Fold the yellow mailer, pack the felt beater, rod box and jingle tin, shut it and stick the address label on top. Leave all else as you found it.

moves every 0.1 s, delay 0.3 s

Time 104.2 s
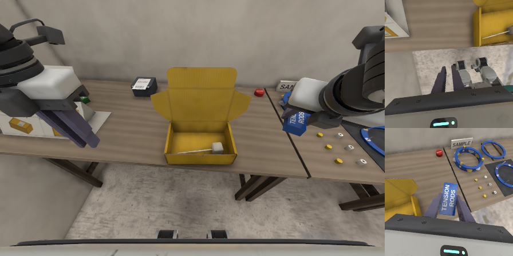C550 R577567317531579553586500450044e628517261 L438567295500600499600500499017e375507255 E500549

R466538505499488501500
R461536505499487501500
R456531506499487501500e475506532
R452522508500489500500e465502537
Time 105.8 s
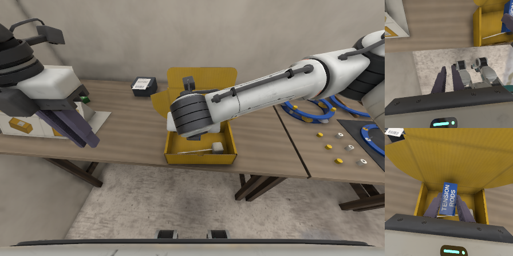C550 R501591331504579561600499495044e573523301 L438567295500600499600500499017e375507255 E500549

hold
hold
hold
hold
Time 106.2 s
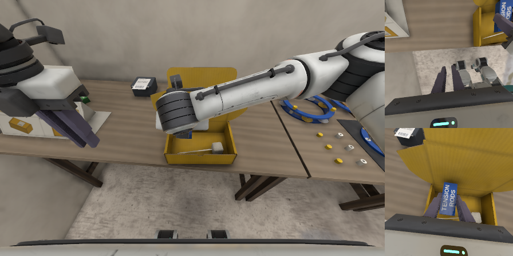C550 R495591332501579561600500498044e568524302 L438567295500600499600500499017e375507255 E500549

hold
R501499500
hold
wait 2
R500513499500500500490e498504501
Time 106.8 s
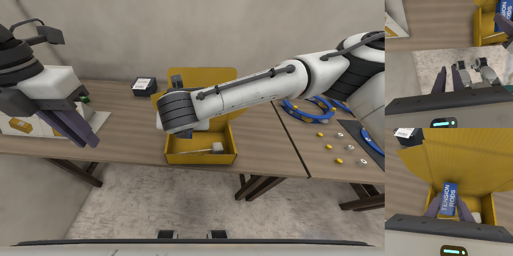C550 R496591332501579561600500498044e568524302 L438567295500600499600500499017e375507255 E500549

R500527499e496511502
R500533499501499500500e495516502
R500533499
R499529498500499500500
R499523499
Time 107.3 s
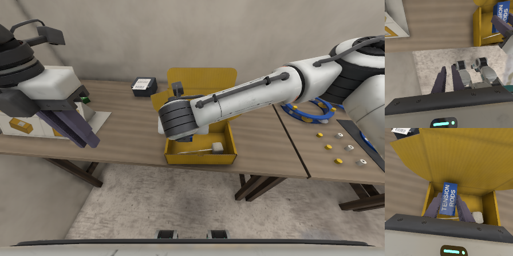C550 R496599332501579561600500498044e567528302 L438567295500600499600500499017e375507255 E500549

R500518499
R501515500500500500513
R500510500
R500504500
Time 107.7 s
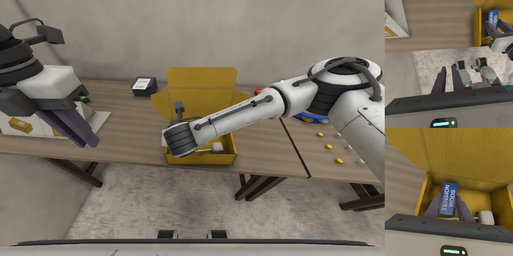C550 R496610332501579562600500499043e565535303 L438567295500600499600500499017e375507255 E500549

R500501499
hold
hold
hold
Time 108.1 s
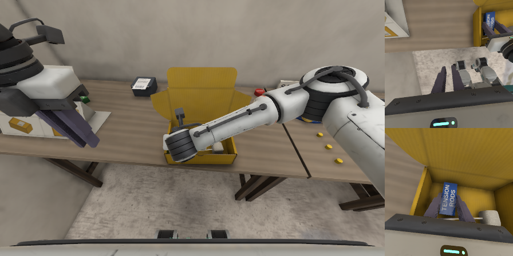C550 R496614332501579562600500499051e565536303 L438567295500600500600500499017e375507255 E500549

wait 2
R500482500e503486500 Le499500500
R500462500e505474499
R502452500
R507453499499500500500
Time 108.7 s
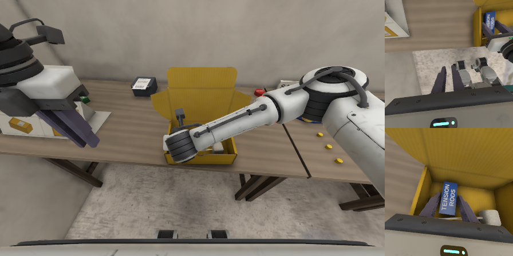C550 R496611331501579562600500499056e565534303 L438567295500600499600500499017e375507255 E500549

R524467497494500500500 L500499500
R542485493489500500500e548489490
R551496491487500500500e555493485
R552500491487500500500
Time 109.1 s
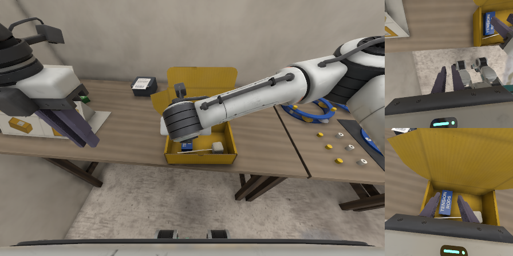C550 R501592331501581559600500499056e574524301 L438567295500600499600500499017e375507255 E500549

R552501491487500500500
R553501490487500499500
R554501490486500499500
R552499489486500500500e539501469
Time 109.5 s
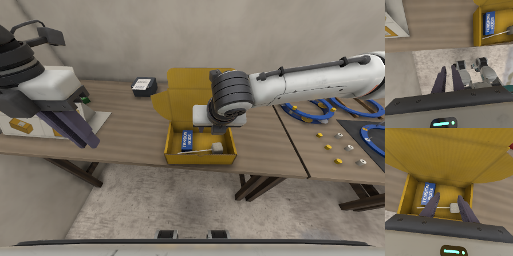C550 R523592327500591542600501500056e598523292 L438567295500600499600500499017e375508255 E500549

R551495485486501499500e534499469
R548489480486500499500e529500470
R538479474488500499500e524495472
R529472468491500499500
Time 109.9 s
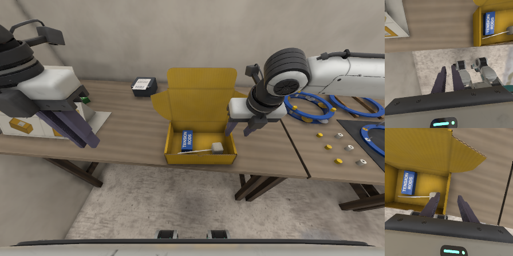C550 R546591321500598522600500500056e616524278 L438567295500600499600500499017e374507255 E500549

R520466464492500499500
R514464463493500499500
R511466466494500499500
R509471471494501499500
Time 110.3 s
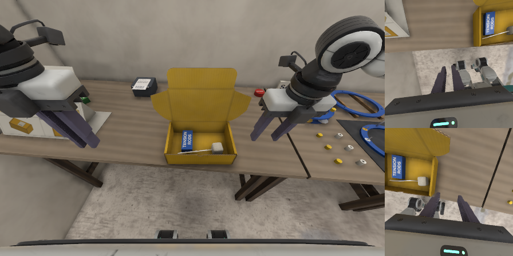C550 R560580308499600507600501500056e626522266 L438567295500600499600500499017e374507255 E500549

R505483483
hold
hold
hold
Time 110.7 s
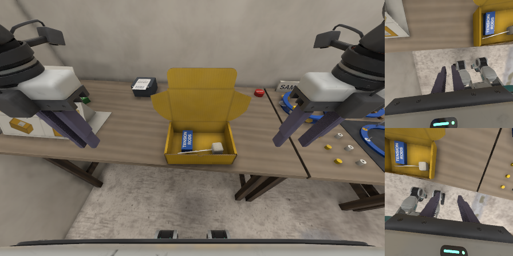C550 R564568296499600501600501500056e628520261 L438567295500600499600500499017e375507255 E500549

hold
hold
hold
R499500500
hold
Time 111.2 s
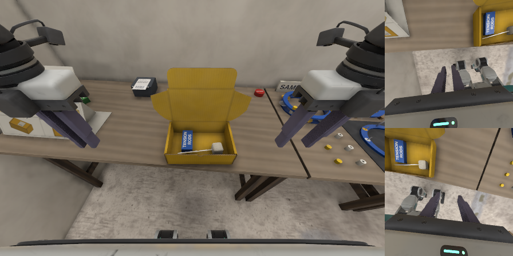C550 R564568296500600500600500499056e628519261 L438567295500600499600500499017e375507255 E500549

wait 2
B500500504
B500500515
B500500531
R499500501 B500500547
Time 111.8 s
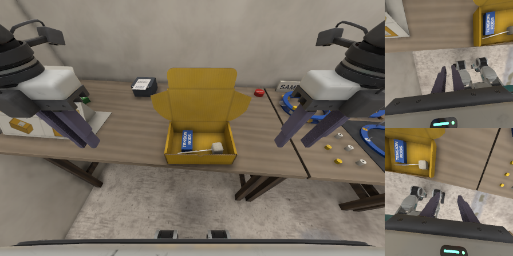C550 R563568296500600500600500499056e628519262 L437567295500600499600500499017e374507255 E500549

R499500501500499500500 L499500499 B500500558
B500500565
B500500567
L499500500 B500500565
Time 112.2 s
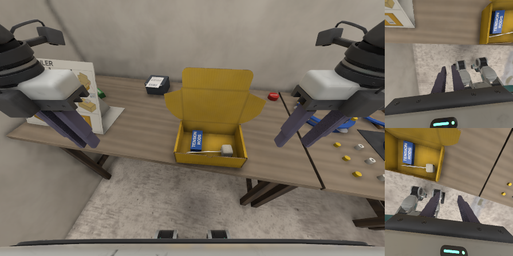C550 R563568296500600500600500500056e628519262 L437567295500600499600500499017e374507255 E500549

B500500559
L500500500 B500500548
L501500500 B500500533
B500500517
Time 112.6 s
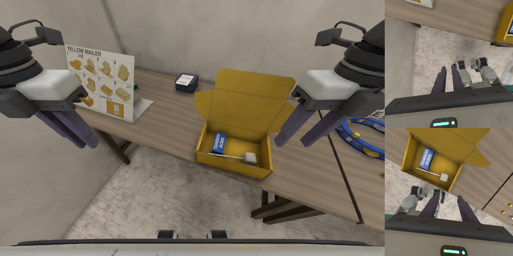C550 R563568296500600500600500500056e628519262 L437567295500600500600500499017e374508255 E500549

hold
R501500499 L501500501
hold
hold
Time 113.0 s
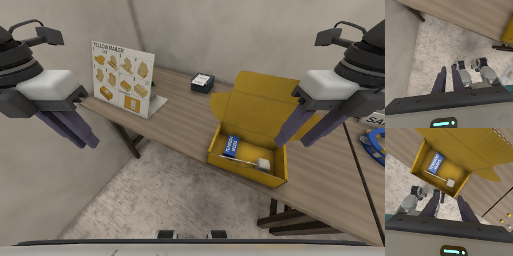C550 R563568296500600500600500500056e628519262 L437567295500600500600500499017e374508255 E500549

hold
R512508497501494498525
R524517494501488496500
R530521492501484496500
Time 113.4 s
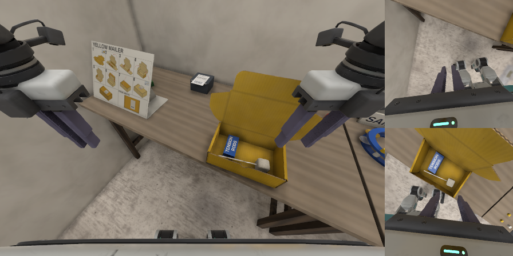C550 R564568296500600500600500500056e628519261 L438567295500600499600500499017e375507255 E500549

R531521492502483495500
R531522492502483495500
R531522492501483495500
R531521493502483495500
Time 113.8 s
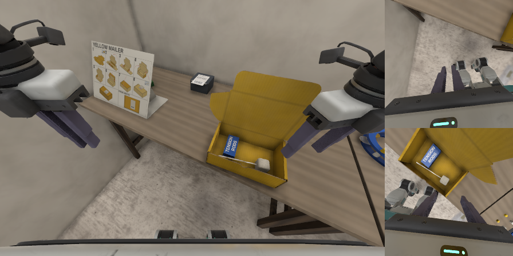C550 R575576292506600503597494522081e634526251 L437567295500600499600500499017e374507255 E500549

R531519495502483495500
R530517500502484494500
R530514505501484494500
R529511510500483494500
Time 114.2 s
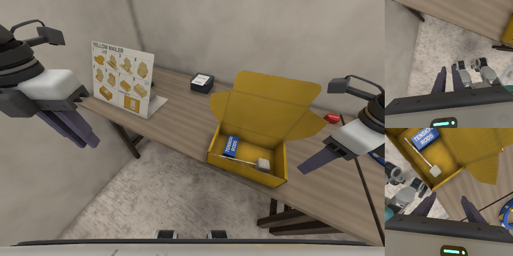C550 R589586289511599508588486546081e638533237 L438567295500600499600500499017e374508255 E500549

R528508515500483494500
R528504521500484493500
R527502525500484493500
R526501527500483493500
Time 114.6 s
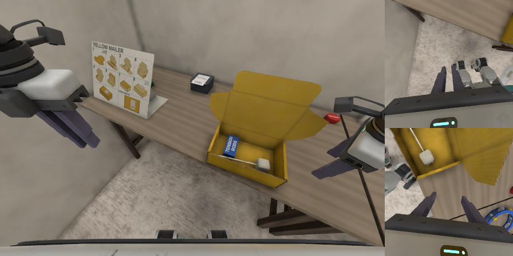C550 R600590293517598512574480564081e639535230 L437567295500600499600500499017e374508255 E500549

R527500528500483493500
R527500529500484493500
R527499529500484493500
R526499529499484492500
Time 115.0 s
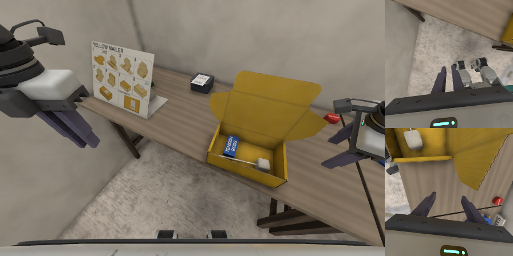C550 R614591305524596517551473582081e639535231 L438567295500600500600500499017e375507255 E500549

R526500528499484491500
R527500528498484491500
R527499529498484492500
R526500529498485492500e498496512 Le500500500
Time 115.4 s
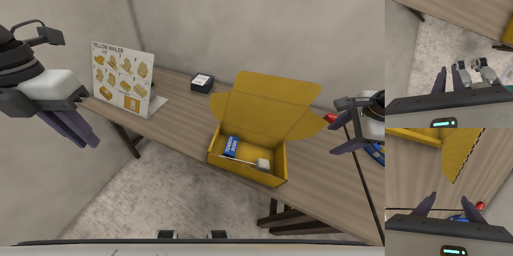C550 R626591318530593521526471592081e638535236 L438567295500600500600500499017e375507255 E500549

R526500528499485492500
R526499529498484491500
R527500528497485491500
R527500529497485491500
